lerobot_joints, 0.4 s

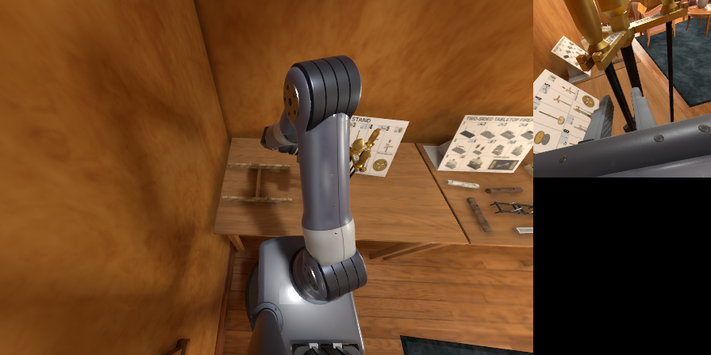R joints -19 42 98 -59 96 145, 418 -79 336, -16 -95 -26, -99 16 1, 26. Torso joints 583. Base. Head 0 57. Camera 11 154 835, 54 0 -84, 0 -100 0
{"j1.pos": -18.6, "j2.pos": 41.8, "j3.pos": 97.8, "j4.pos": -58.8, "j5.pos": 95.8, "j6.pos": 144.5, "grip.pos": 24, "t1.pos": 583.0, "forward.pos": 0.0, "left.pos": 0.0, "turn_left.pos": 0.0, "pan.pos": -0.1, "tilt.pos": 57.3}

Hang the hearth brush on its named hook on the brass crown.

{"j1.pos": -19.5, "j2.pos": 41.8, "j3.pos": 97.0, "j4.pos": -58.2, "j5.pos": 96.6, "j6.pos": 144.2, "grip.pos": 24, "t1.pos": 583.0, "forward.pos": 0.0, "left.pos": 0.1, "turn_left.pos": 0.0, "pan.pos": -0.2, "tilt.pos": 57.3}
